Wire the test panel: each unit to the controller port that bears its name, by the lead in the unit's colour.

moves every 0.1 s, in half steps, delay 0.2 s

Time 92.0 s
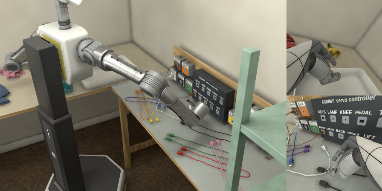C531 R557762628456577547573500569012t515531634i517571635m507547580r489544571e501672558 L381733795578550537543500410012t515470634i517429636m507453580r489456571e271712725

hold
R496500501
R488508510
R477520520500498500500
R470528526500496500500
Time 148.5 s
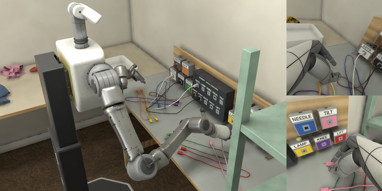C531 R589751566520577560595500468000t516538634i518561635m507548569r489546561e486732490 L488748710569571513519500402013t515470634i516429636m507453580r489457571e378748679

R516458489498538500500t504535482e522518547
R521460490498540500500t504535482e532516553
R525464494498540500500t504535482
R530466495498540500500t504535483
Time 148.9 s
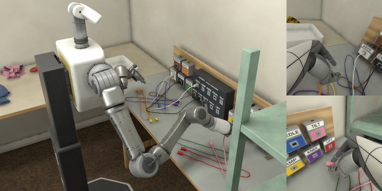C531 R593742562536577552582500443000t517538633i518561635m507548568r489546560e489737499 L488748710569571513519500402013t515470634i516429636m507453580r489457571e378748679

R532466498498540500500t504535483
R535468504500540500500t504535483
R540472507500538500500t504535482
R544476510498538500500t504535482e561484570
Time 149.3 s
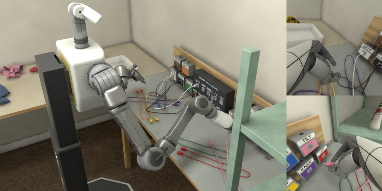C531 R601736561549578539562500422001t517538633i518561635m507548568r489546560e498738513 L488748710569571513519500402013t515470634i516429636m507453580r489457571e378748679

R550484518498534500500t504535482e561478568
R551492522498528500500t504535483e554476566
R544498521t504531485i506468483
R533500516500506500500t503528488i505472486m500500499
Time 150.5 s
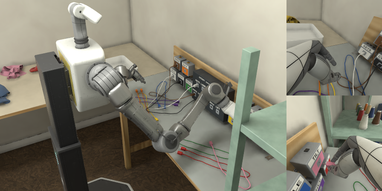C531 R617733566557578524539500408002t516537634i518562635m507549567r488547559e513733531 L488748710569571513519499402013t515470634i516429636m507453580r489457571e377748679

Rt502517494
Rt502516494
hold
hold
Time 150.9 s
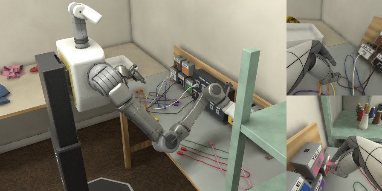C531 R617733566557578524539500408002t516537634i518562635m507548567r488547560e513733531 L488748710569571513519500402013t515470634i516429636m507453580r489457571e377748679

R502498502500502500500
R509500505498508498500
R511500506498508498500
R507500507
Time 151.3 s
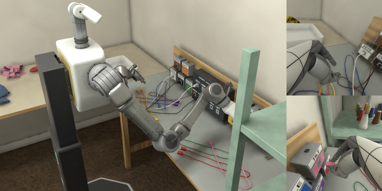C531 R618734566558578522537499407002t516537634i518562635m507548567r488547560e514732533 L488748710569571513519500402013t515470634i516429636m507453580r489457571e377748679

R505498505
hold
R500498500
R502500500
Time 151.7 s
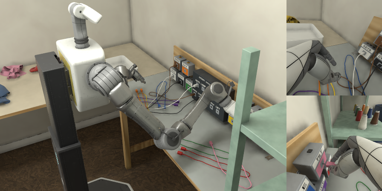C531 R620734567559578521535499406002t516537634i518562635m507548567r488547560e515731535 L488748710569571513519499402013t515470634i516429636m507453580r489457571e377748679

R504500501
R505498503
R503498504
R502498502t504520493i503480492
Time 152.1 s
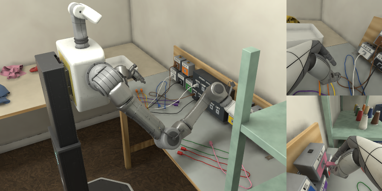C531 R621734567559578521535499406002t516537634i518562635m507548567r488547560e516731535 L487748710569571513519499402013t515470634i516429636m507453580r489457571e377748679

Rt504524491i503476489
Rt505527488i503473486
Rt505531486i502468483
R503500504t506535483i505465480
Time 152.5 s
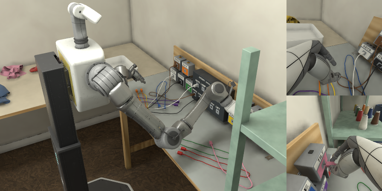C531 R621734567559578521535499406001t517538633i520562635m507548567r488547560e516731535 L488748710569571513519500402013t515470634i516429636m507453580r489457571e377748679

R509502506t507537482i507464480
R514502510t506537482i507465480
R510502508t507537481
R509504506
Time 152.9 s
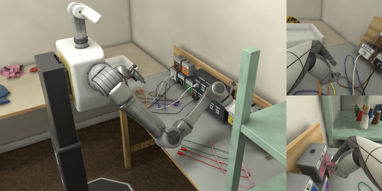C531 R622734568559578521535499406001t517538634i517561635m507548567r488547560e517730536 L487748710569571513519499402013t515470634i516429636m507453580r489457571e377748679

R511504504t507536482
R511502504
R514502508
R514502510
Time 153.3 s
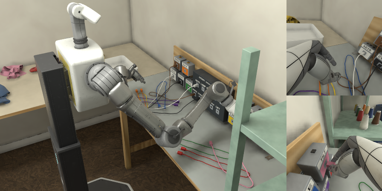C531 R622734568559578521535499406000t517538633i517561635m507548567r488547560e517730537 L487748710570571513519499402013t515470634i516429636m507453580r489457571e378748679

R512502508t505536482i508464479
R509504506t505536482
R502502502t505536482
R495500497t505536482
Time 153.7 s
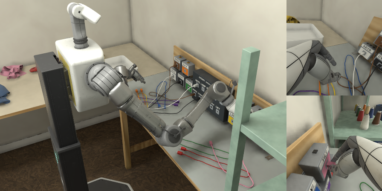C531 R623734569559578521535499406000t517539633i517562635m507548567r488547560e518729537 L487748710570571513519500402013t515470634i516429636m507453580r489457571e378748679

Rt505536482
Rt505536482
Rt505536482
Rt505536482
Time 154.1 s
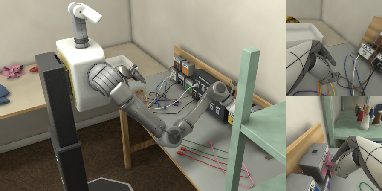C531 R623734568559578521536499407000t517538633i517562635m507548567r488547560e517730537 L488748711569571513519499402013t515470634i516429636m507453580r489457571e377748679

Rt503525490i505475489
Rt500506498i501494498
R500500500t500499500i500501500
Re508494499
Rt500499500
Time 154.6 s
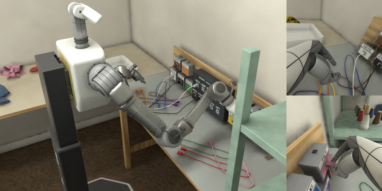C531 R623734568559578521535499407002t516538633i517563636m507548567r488547560e517730537 L488748710569571513519499402013t515470634i516429636m507453580r489457571e377748679

Ri500500499
R493492497t500497500i500503500
R474476488t499494500i499507500m500499505r500498504
R456466479500496500500r500499505
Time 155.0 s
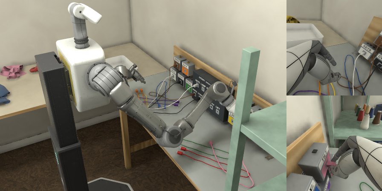C531 R623734568559578521535499406005t516536634i517564635m507548567r488547560e517730536 L488748710569571513519500402013t515470634i516429636m507453580r489457571e377748679

R445470475500482500500m500499508r501499506
R443480474500470500500i500501500r501499505e462518432
R447494477500464500500t500500501m499501504r500498505e456516422
R452504482500462500500m499500502r500498504e455514427
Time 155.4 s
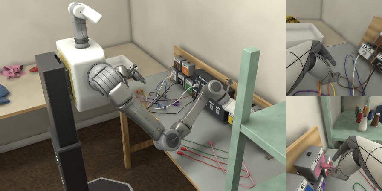C531 R614729565557578526543499410013t515530634i516571635m507547575r489546566e511733526 L488748710569571513519499402013t515470634i516429636m507453580r489457571e377748679

R455512488502462500500m500500502e451510431
R457516489502462500500m500500502
R460520491500462500500m500500502
R462524492500462500500m500500502
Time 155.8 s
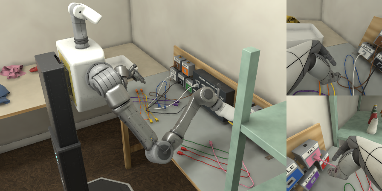C531 R604730562548578541566499425013t515530635i517571635m507547578r489543571e501735511 L488748710569571513519499402013t515470634i516429636m507453580r489457571e377748679

R465528496502462500500
R467530498502464500500
R469530499502464500500
R470532501502462500500e473476440
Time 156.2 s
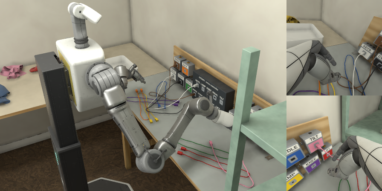C531 R596736561534578553585499447013t515530635i517571635m507547580r489543571e491735498 L488748710569571513519499402013t515470634i516429636m507453580r489457571e377748679

R472534501502462502500
R474536501502462502500
R474536503502462500500
R474538505500462500500
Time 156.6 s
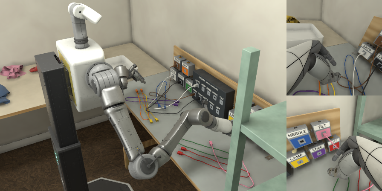C531 R589743562518577561596500472013t515530635i517571635m507547580r489543571e486729486 L488748710569571513519500402013t515470634i516429636m507453580r489457571e377748679

R477538506500464500500
R481538505502464500500
R481540505502464502500
R485542505500466502500
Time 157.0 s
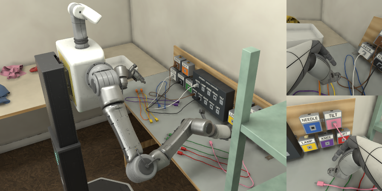C531 R583752563501577564600499499013t515530635i517571635m507547580r489543571e486721477 L488748710569571513519500402013t515470634i516429636m507453580r489457571e378748679

R490538502500474500500
R494530501500484500500
R496516501500492500500
hold
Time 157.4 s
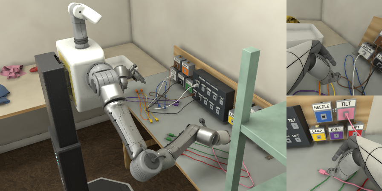C531 R580761564487577563598500521013t515530635i517571635m507547580r489543571e492712473 L488748710569571513519500402013t515470634i516429636m507453580r489457571e378748679

hold
R495512515500504500500
R491526530500508500500
R488534537500512500500
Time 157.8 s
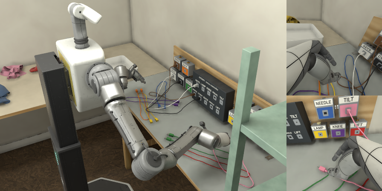C531 R580762564486577563597500523013t515530635i517571635m507547580r489543571e492714474 L488748710569571513519500402013t515470634i516429636m507453580r489457571e378748679

R488536537498516500500
R489534530498516500500
R491528520500514498500
R494522511500512498500
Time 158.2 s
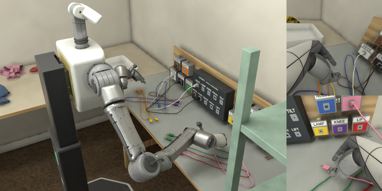C531 R578770572491577564599501514013t515530635i517571635m507547580r489543571e486727484 L488748710569571513519500402013t515470634i516429636m507453580r489457571e378748679

R495516507500508500500
R495508505500504500500
hold
hold
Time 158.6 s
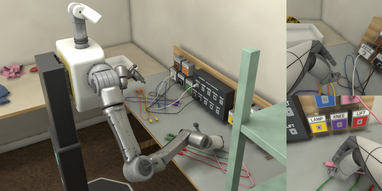C531 R577774574496577564600500506013t515530635i517571635m507547580r489543571e482733489 L488748710569571513519500402013t515470634i516429636m507453580r489457571e378748679

hold
Rt501504500i500497500
Rt501505500i500495500
Rt501505500
Rt501505500i500495500
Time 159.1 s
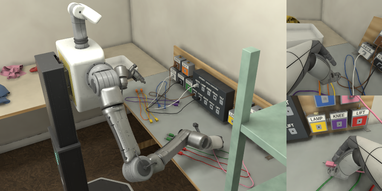C531 R577775574496577564600500506008t516533635i517569635m507547580r489543571e481733489 L488748710569571513519500402013t515470634i516429636m507453580r489457571e378748679

Rt501505500i501495500
Rt501505500i501495500
Rt501507498i501493498
Rt502521491i503479491m500500497r500500498
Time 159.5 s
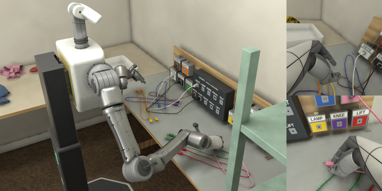C531 R577775574496577564600500506003t516537635i517565636m507547580r489543571e481733489 L488748710569571513519500402013t515470634i516429636m507453580r489457571e378748679

Rt504534484i506467483r500500497
Rt503530487i505472487m500500496r500500497
R499486496t502521492i504481492m500500497r500500497
R498468490t501517494i502484494m500500497r500500497
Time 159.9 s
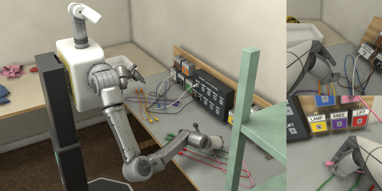C531 R577775574496577564600500506000t517539634i518563635m507547577r489543568e481733489 L488748710569571513519500402013t515470634i516429636m507453580r489457571e378748679

R493446493500508500500t501517494m500500497r500500497
R485430505500520500500t502517494m500500497r500501497
R479428522498530500500t502519493i503482493m500500497r500501497
R478436538498536500500t502523491i504478490m500500497r500501497
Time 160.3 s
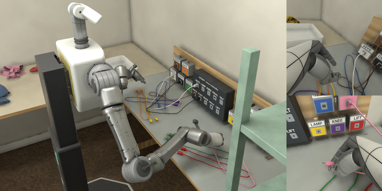C531 R576765573500577564600500499000t517539634i517563635m507547573r489544564e479734489 L488748710569571513519500402013t515470634i516429636m507453580r489457571e378748679

R478446549500540500500t503526489i505474488m500500497
R479456554500540500500t504530487i506471486m500501497r500501498e488552602
R483460556498538500500t504533484i506468483
R485464555498538500500t505536482i508465481r500502499
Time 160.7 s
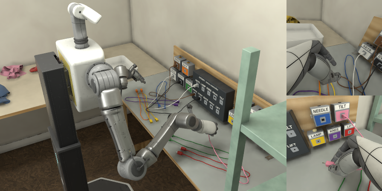C531 R573753582518577561596500472000t517539634i517563635m507548569r489545561e474746507 L488748710569571513519500402013t515470634i516429636m507453580r489457571e378748679

R488466557500538500500t505536482i507465481
R492468558500540500500t505536482
R496470558498540500500t504536482e526506603
R500474557498538500500t504536482e550490576
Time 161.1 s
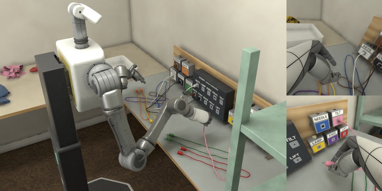C531 R571746593534577553584501446000t517539634i517563635m507548568r489547560e475752530 L488748710569571513519500402013t515470634i516429636m507453580r489457571e378748679

R505476554498538500500t505536482e566482562
R513476551498538500500t505536482e560480575
R519478549498538500500t505536482e545478594
R523480551500538502500t505536482e538474601
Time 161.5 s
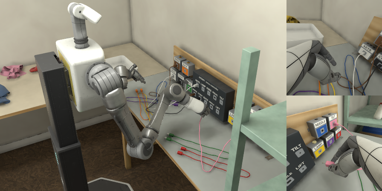C531 R573741604547578541565500424000t517539634i517563635m507548568r489547560e486749546 L488748710569571513519500402013t515470634i516429636m507453580r489457571e378748679

R531484549500536500500t503529487i505471486m500501499e539468593
R538492544500530500500t503529487
R540498533500520500500t504533484i506468483
R536502522t505536482i507465480
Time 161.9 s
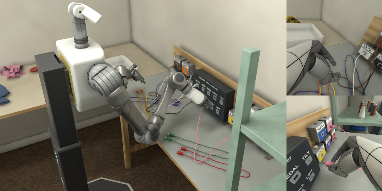C531 R580738615556578527543500410000t517539634i518563635m507549567r489547560e493743566 L487748711569571513519499402013t515470634i516429636m507453580r489457571e377748679

R526502512500502500500t505536482
Rt505536482i507465481
Rt504533484i506468483
Rt503525489i505475488m500500499r500500499
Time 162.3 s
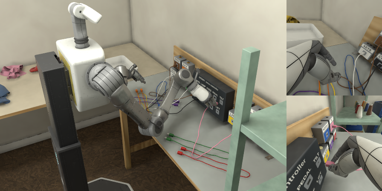C531 R586739618557579524539500408000t517539634i517563635m507549567r489547560e497739571 L488748711569571513519499402013t515470634i516429636m507453580r489457571e377748679

R500500498t502517494i503483493
R502500500t502516494i503484493
R511500502500500498500t502516494i503484494
R515500505t502516494m500500501
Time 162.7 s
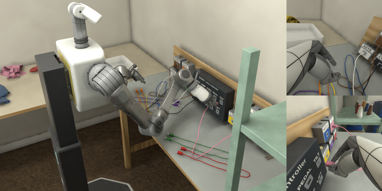C531 R586739618557579524539500408001t517539634i518563635m507549566r489547559e497739571 L487748711569571513519499402013t515470634i516429636m507453580r489457571e377748679

R511500504500500498500
R506500501
hold
R502500500
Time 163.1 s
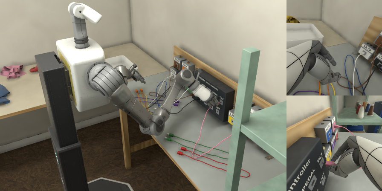C531 R589740619558578524539499408001t517539634i519564635m507549567r489547559e498738571 L488748711569571513519499402013t515470634i516429636m507453580r489457571e377748679

R504498501
R506498501
R504498501
Rt503519493i502479491r500500501
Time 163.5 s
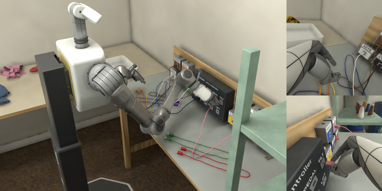C531 R590740620558578524539499408001t517539634i518564635m507549567r489547559e499738572 L487748711569571513519499402013t515470634i516429636m507453580r489457571e377748679

Rt503523491i503475489
Rt504527489i505472487
Rt504531486i506468484
R506500501t505534483i506464480
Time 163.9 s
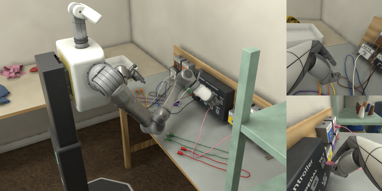C531 R590740620558578524539499408000t517540634i518564635m507549567r489547560e499738572 L487748711569571513519499402013t515470634i516429636m507453580r489457571e377748679

R513500506t506536481i507463479
R511500506t505536481
R509502506t506536482
Rt505535482
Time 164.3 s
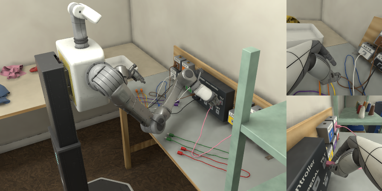C531 R591740621558578524539499408000t517540633i517563635m507549567r489547560e500737573 L487748711570571513519499402013t515470634i516429636m507453580r489457571e377748679

R510502500t505535482
R510502500t505535482
R509500505t505535482
R511502504t505535482
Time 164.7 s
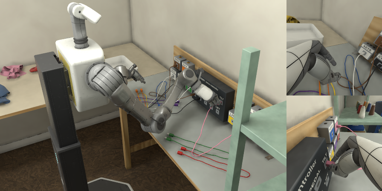C531 R592740621558578524539499408000t517540633i517563635m507549567r489547560e501736573 L487748711569571513519499402013t515470634i516429636m507453580r489457571e377748679

R511502504t505535482
R504500499t505536481
R497498494t505536481i508463480e502502489
R497498494t505536481
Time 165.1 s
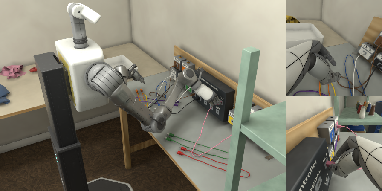C531 R592740621558578524539499408000t517540633i517563635m507549567r489547560e501736573 L487748710569571513519499402013t515470634i516429636m507453580r489457571e378748679

Rt505536481
Rt505536481
Rt504534483i507465481
Rt503527488i506472487m500500499r500500499
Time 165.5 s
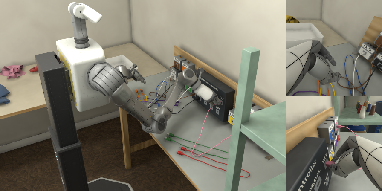C531 R592740621558578524540499408000t517540633i517564635m507549567r489547560e501737572 L488748711569571513519499402013t515470634i516429636m507453580r489457571e377748679

Rt502519493i504480492
R499498494t501516494i503483493
Rt502517494
R499498494t502517494m500500501
Rt502522492i503479492r500500501
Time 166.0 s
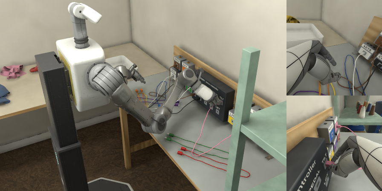C531 R592740621558578524540499408002t517539634i517563635m507549567r489547559e501737572 L488748711569571513519499402013t515470634i516429636m507453580r489457571e377748679

Rt503526489i504476490
Rt503530486i505473487
Rt502517494i502484494
R502498498t500501500i498497499r500500499
Rt500499500i499501500
